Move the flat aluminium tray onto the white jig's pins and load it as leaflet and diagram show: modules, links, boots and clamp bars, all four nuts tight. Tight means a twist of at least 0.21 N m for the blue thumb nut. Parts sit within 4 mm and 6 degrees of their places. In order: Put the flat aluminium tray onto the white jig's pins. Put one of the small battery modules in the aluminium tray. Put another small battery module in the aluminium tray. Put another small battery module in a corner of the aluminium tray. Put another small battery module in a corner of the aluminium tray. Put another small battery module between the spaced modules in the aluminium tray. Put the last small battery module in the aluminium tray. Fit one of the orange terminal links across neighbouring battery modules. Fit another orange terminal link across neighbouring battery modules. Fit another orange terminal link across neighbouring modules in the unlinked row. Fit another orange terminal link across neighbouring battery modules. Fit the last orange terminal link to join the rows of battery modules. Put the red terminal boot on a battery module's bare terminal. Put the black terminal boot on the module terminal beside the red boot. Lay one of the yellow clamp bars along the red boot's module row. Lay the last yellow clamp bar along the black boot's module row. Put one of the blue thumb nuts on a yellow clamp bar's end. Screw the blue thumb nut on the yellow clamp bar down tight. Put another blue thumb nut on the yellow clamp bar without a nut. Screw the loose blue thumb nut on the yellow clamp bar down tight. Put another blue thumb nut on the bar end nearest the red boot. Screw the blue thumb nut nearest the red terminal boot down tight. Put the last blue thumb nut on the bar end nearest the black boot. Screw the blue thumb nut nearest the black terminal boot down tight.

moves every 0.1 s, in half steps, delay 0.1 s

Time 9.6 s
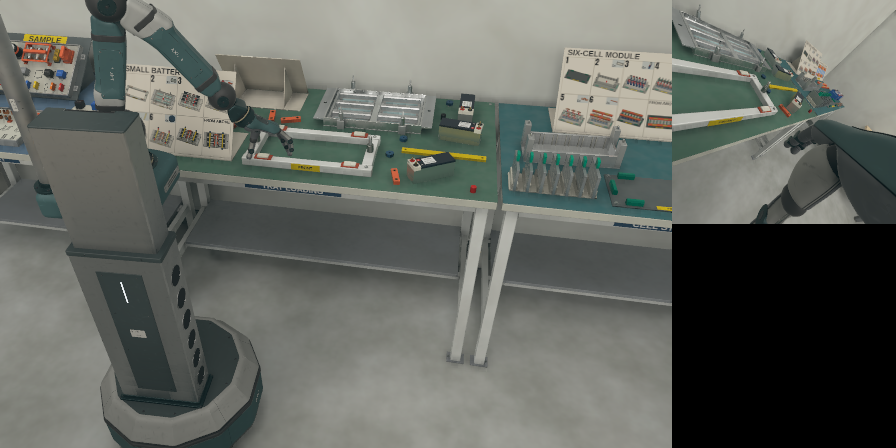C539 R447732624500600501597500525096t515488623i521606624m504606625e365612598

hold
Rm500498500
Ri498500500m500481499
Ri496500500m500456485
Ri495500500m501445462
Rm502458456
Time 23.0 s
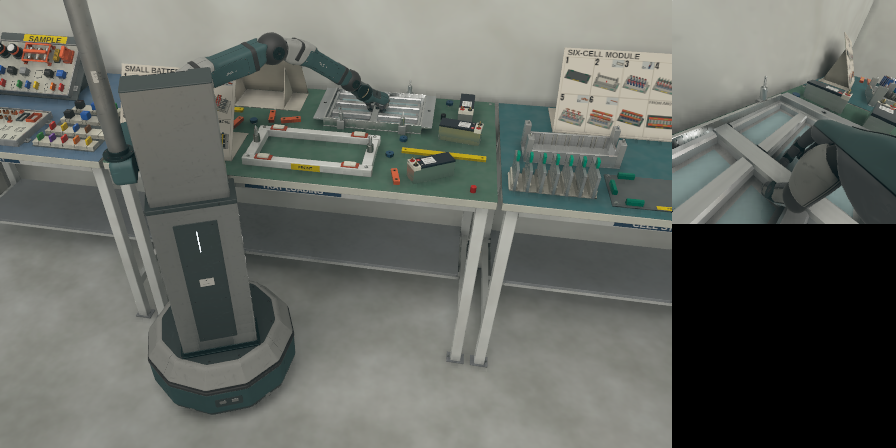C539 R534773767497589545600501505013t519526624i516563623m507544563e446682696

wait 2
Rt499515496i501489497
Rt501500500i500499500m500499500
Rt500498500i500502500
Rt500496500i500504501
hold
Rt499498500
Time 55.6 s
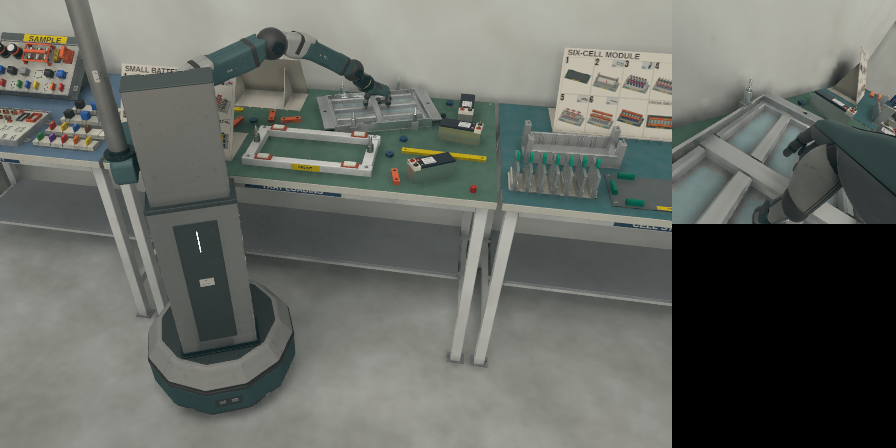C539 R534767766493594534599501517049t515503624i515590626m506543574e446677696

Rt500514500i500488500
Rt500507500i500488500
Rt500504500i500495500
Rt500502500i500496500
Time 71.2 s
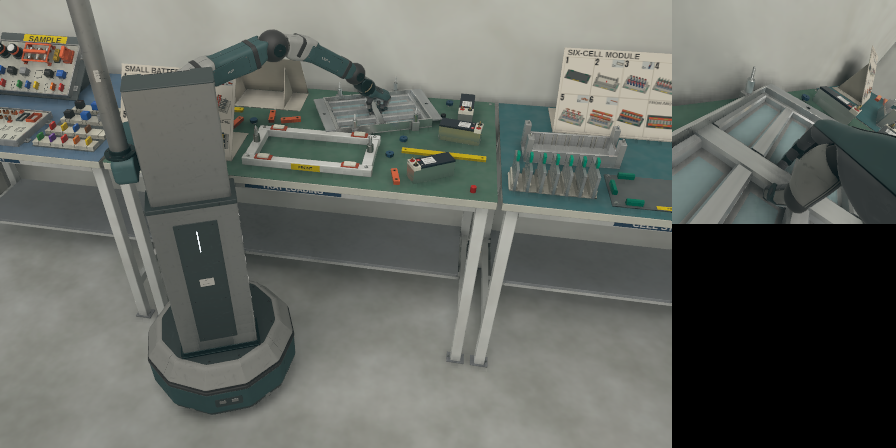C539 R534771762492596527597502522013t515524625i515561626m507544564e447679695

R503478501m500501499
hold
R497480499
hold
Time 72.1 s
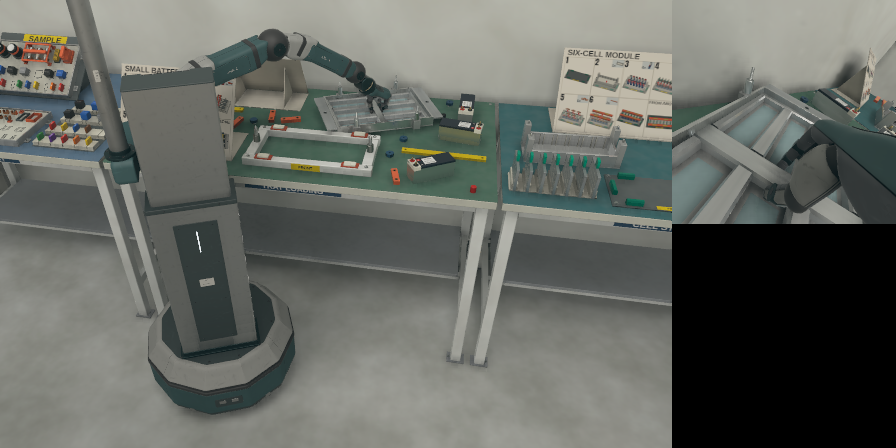C539 R535770762492596527597502522014t515524625i515561626m507545563e447678695

R497494499
R497500499
R497500499
R497500499
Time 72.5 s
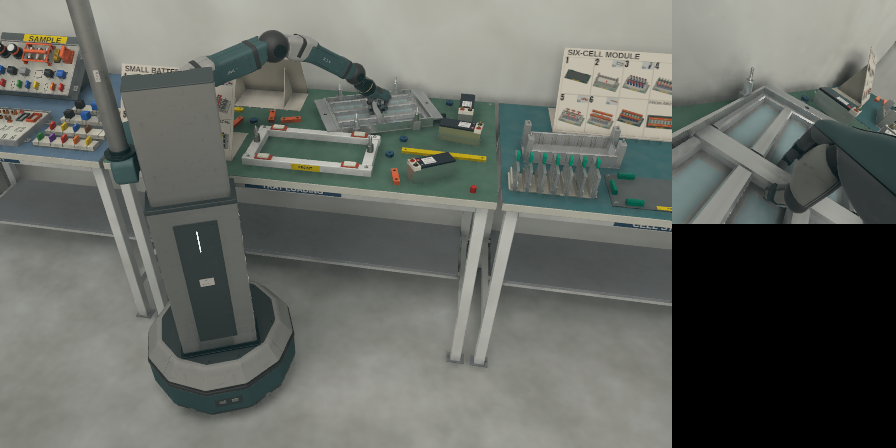C539 R535772762492596527597501522014t515524625i515561626m507545563e447679695

R497504499500500500500
R497504499
R497504499t504525492i505476490m500500499
Rt503517496i503483494
Rt502515496i502485495
Rt502516496i503483494
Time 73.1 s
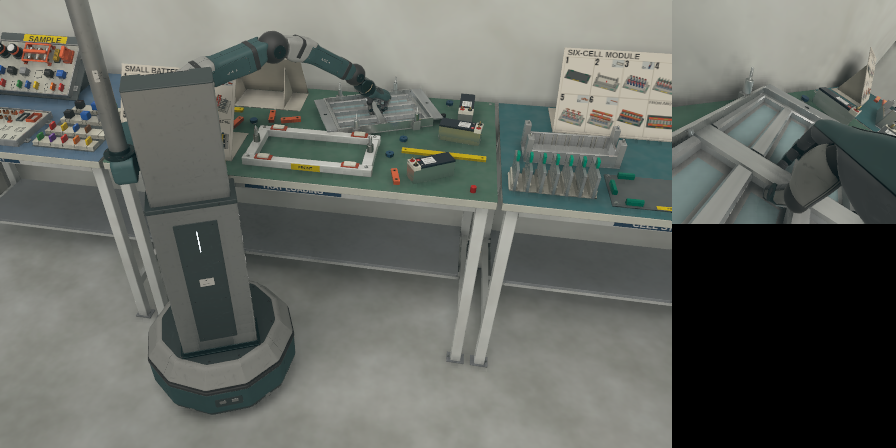C539 R535772762493596527597501522014t516524625i515562626m507545562e447680695

Rt502515496i503484494
Rt502511497i502488496
Rt500504499i500496499
Rt500499500i500501500
Rt500497500i500503500
Rt500495500i500504500
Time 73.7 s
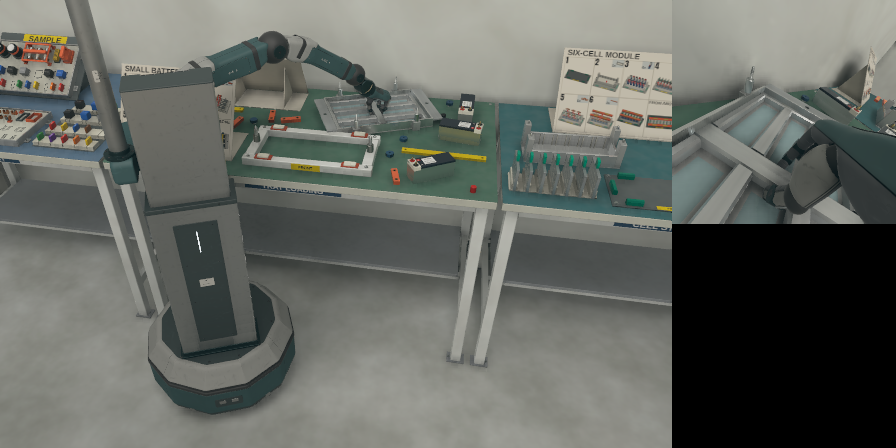C539 R535772762492596527597501522016t516523624i515563626m507545562e447680695

Rt500490500i500514499m500499505
Rt500495500i500515499m500499506
Rt500499500i500514499m499499506
Ri500502500m499500506
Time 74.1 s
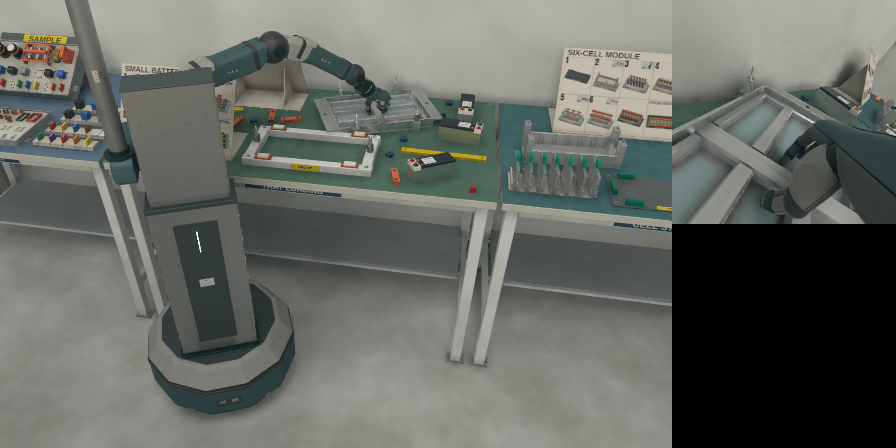C539 R535772762492596527597501522029t516515624i515575625m507544566e447680695

Rt500502500i500497500m499500506
Ri500495501m500500505
Rt499501500
R500500500
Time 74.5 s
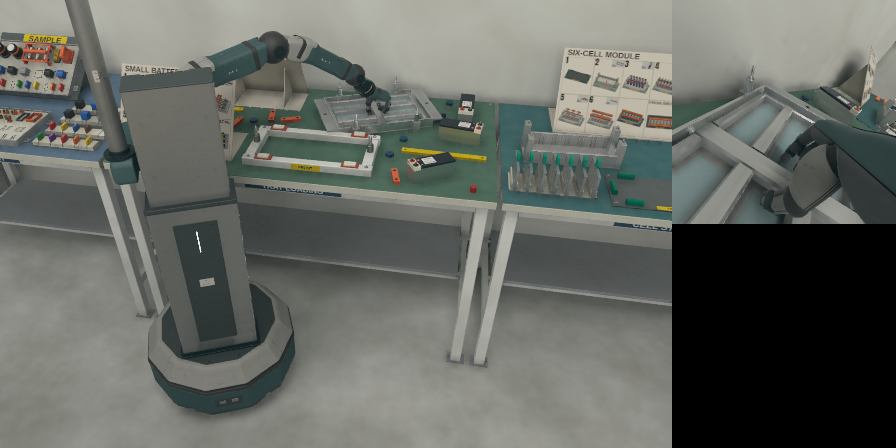C539 R535772762492596527597501522028t516517624i515577625m506544573e447680695

Ri500499500
R503502501501500497500
R503504501
R503504501501500497500
Rt500501500
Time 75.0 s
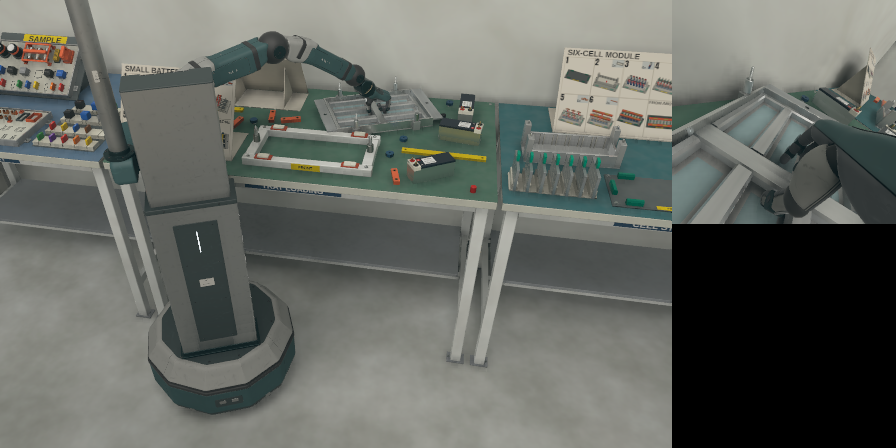C539 R535772762493596528597500523027t515517624i515575626m506544574e447680695

R500504500
Rt500505500i500494500
Rt500505500
Rt500505500i500494500
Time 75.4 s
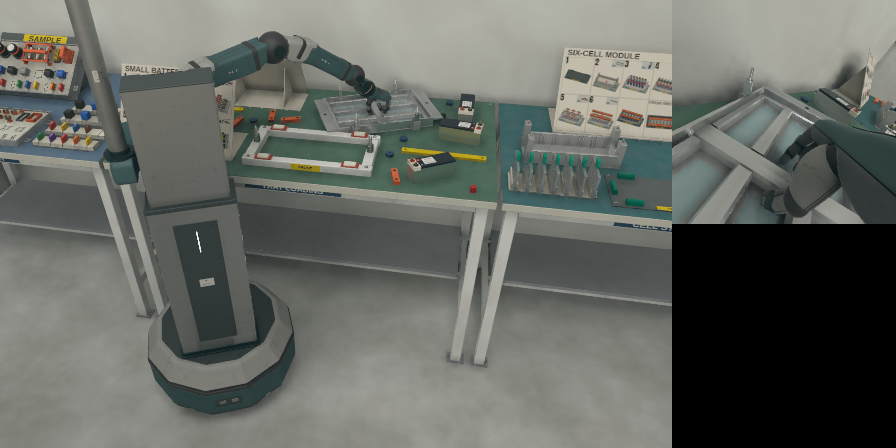C539 R535772763494596528597500523025t515518624i515573626m506544574e447680695

Rt500505500i500494500
Ri500494500
Rt500505500i500494500
Rt499505500i500494500
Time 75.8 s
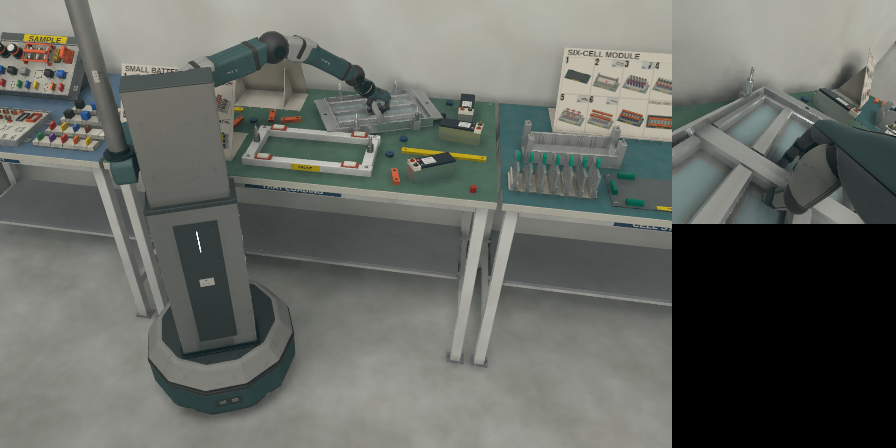C539 R535772763494596528597500523017t516522625i516565626m506544574e447680695

Rt499501500i500494500
Rt500507499i501493498
Rt501519495i503483493m500500498
Rt502530490i505473488m500500497
Rt502533488i505471486
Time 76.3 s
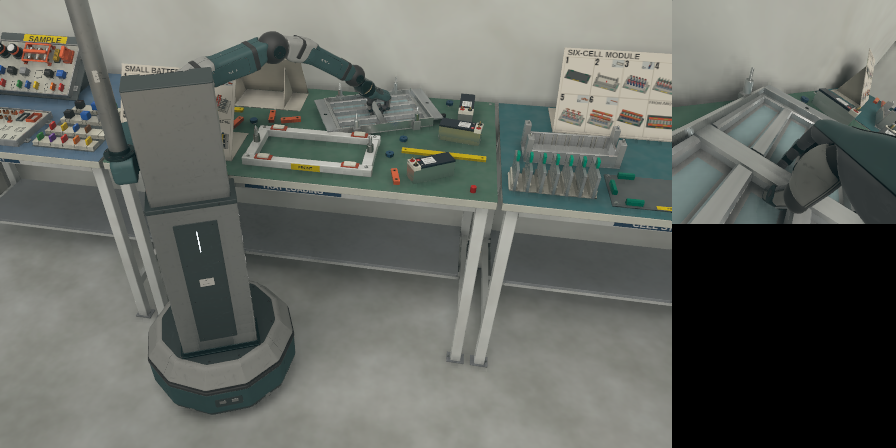C539 R535772763494596528597500523014t516523625i516562625m506544573e447680695

Ri505470486m500500497
Rm500500497
Ri505470486m500500497
Rt502531489m500500497
hold
Rm500500497
hold
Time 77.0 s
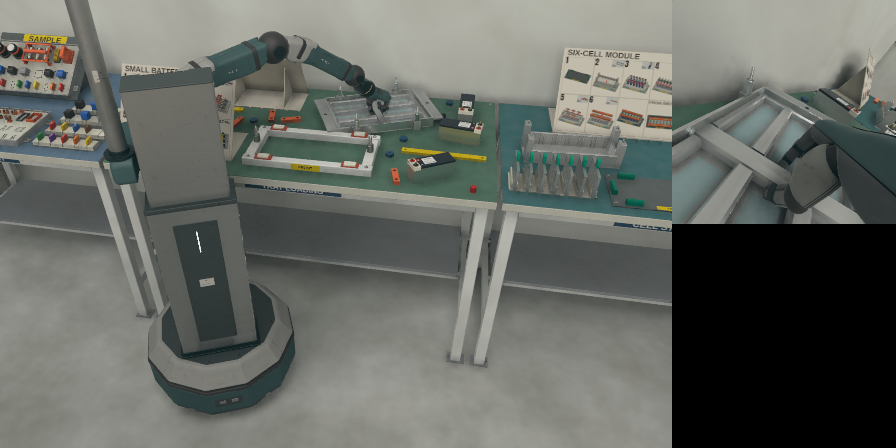C539 R535772763494596528597499523013t516525624i515562625m506544566e447680695

Rm500500497
hold
hold
Rm500501498
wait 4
R500500500
hold
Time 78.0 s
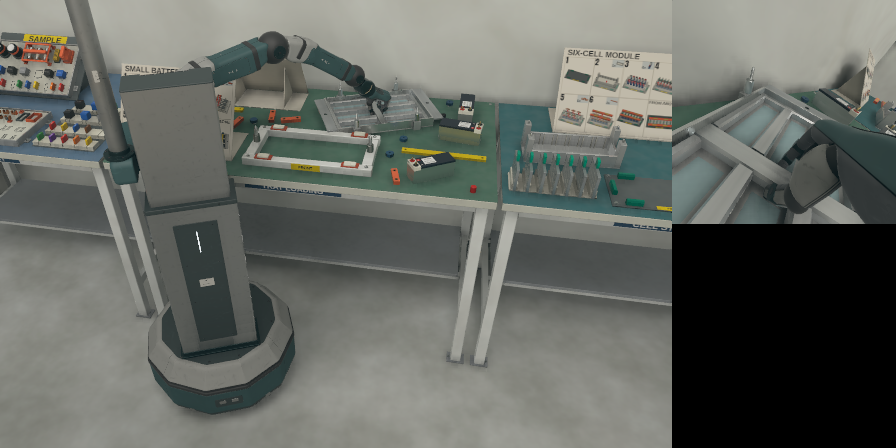C539 R535772763494596528597500523014t516525624i515562625m507545562e447680695

R500496500t502528491i505472488
R500494500t501524493i504477491
R502492499t501521494i504479492
R502488499t501524493i504476490
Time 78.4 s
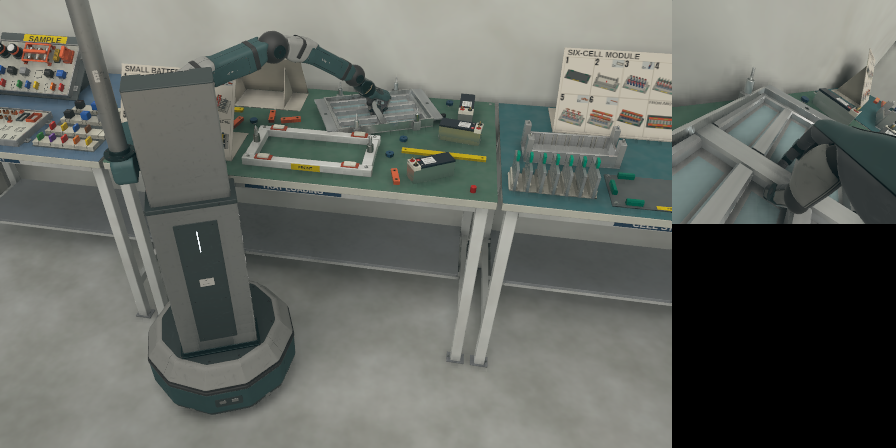C539 R535772763494596528597500523014t515524624i515562626m507545562e447680695

R500486500t502527491i505473488
R500482500t502530490i505471487
R500478500t503532489i506469486
R500476500
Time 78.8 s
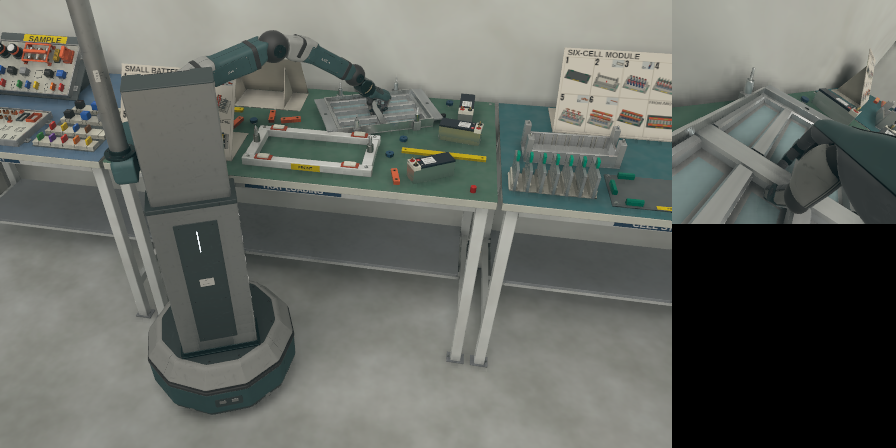C539 R535772763494596528597500523014t515525624i515562626m507545562e447679695

R500474500502502499500
R499476498
R499478498502502499500
R497470499502502499500
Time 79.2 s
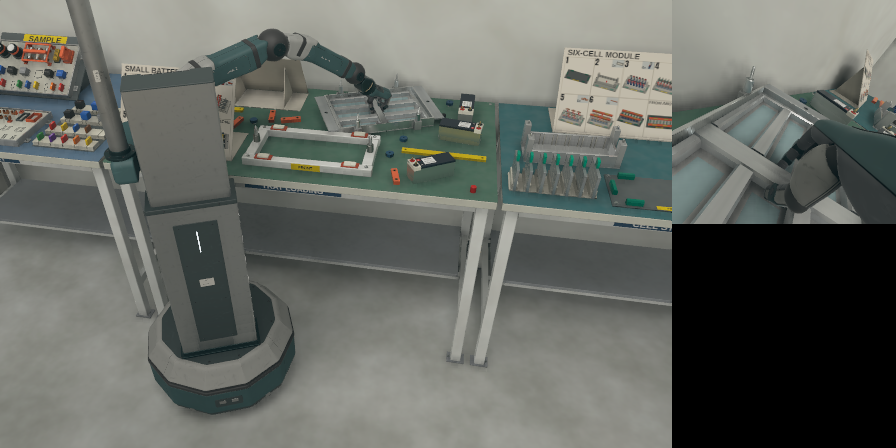C539 R536770763494596529598500521013t514525624i515562626m507545562e447678695

R497472497
R497478497
R497486499501502502500
R499486498
